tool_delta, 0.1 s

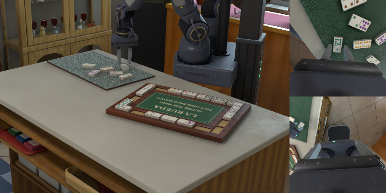R 64 397 2301, 0 100 0, 35 0 94, 110. L -74 668 2042, 0 100 0, -95 0 -31, 37. Base. Camera 713, 1 38 92, 100 -3 0

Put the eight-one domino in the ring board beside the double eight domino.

R500500500500500500500 L501500506
